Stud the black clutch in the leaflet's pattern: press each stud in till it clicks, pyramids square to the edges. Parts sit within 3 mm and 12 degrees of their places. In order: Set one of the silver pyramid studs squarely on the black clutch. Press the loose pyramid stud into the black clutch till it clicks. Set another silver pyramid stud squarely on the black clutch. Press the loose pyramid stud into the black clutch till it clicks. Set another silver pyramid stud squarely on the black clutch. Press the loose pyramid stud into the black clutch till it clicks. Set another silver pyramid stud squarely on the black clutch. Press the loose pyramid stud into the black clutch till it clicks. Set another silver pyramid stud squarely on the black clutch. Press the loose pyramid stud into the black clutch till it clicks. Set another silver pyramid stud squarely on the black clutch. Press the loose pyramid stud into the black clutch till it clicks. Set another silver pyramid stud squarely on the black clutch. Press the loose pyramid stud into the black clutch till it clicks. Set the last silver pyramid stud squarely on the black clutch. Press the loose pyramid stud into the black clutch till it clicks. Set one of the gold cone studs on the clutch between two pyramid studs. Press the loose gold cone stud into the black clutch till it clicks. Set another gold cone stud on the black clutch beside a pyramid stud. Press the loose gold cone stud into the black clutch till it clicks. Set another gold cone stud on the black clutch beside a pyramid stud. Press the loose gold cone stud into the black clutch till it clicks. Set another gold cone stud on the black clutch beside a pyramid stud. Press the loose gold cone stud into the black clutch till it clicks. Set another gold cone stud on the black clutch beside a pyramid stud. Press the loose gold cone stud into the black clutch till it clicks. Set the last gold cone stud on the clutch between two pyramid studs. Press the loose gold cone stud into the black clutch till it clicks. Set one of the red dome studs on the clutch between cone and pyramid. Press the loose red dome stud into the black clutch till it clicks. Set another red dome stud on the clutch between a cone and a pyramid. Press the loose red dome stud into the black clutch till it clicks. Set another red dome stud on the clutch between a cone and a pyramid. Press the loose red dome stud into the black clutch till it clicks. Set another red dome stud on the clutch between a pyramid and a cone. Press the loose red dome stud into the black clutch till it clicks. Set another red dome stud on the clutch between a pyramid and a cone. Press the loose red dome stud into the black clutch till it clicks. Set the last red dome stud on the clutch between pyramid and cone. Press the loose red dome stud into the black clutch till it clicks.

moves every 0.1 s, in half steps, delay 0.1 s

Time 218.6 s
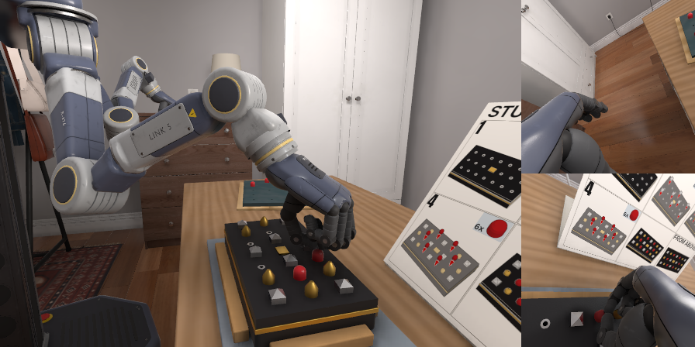C512 R516544340500600500594500465000t517538606i519552608m506544574r490540566l479539559e422527368 L414511527501600499414500448096t515512623i521394624m504394625r487393622l472396602e394507460

R496526501t500504500
R496538501
R496548501t500503501
R496554501t500502502
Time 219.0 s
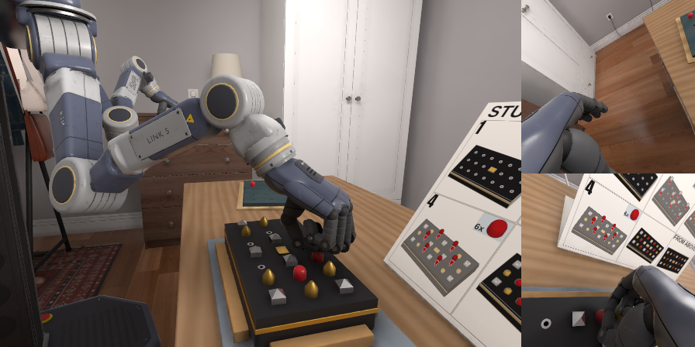C512 R517546340502600499594498465000t517540604i519551606m506544574r490540566l479539559e422527369 L413511527501600499414501448096t515512623i521394624m504394625r487393622l472396602e394507460

R496554501t500501502
Rt500500503
Rt500496503i499503503
Rt501506499i501495499m500500499r500500499l500500499
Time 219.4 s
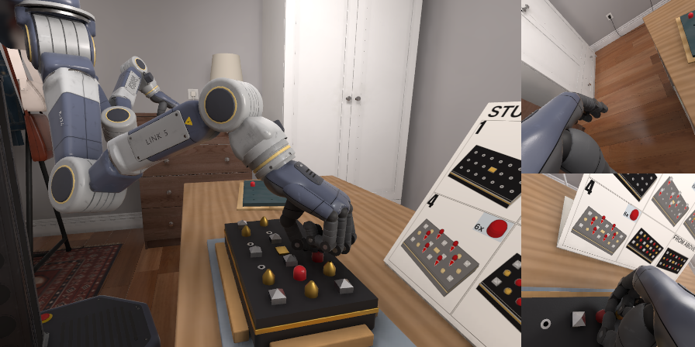C512 R517546339503600499594497466000t518538602i520550604m506544574r490540566l479539559e421528369 L413511527501600499414501448096t515512623i521394624m504394625r487393622l472396602e394507459

R495546503t501511497i501492497m500500498r500500498l500500498
R495520503t501506500i500497500l500500499
R497494503t500497504i498507504m500499500r499500500l500500501
R497480507t500491505i497514504m500500502r500500502
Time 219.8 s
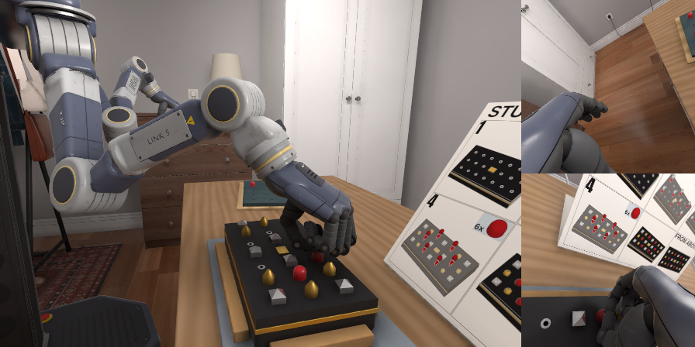C512 R517546339500600500594500465000t518539603i520551604m506544572r490540564l478539558e422527368 L414511527501600499414500448096t515512623i521394624m504394625r487393622l472396602e394507459

R494474520t500490505i498515504e512488491
R485478552t500492503
R478490578t499496500
R477498595
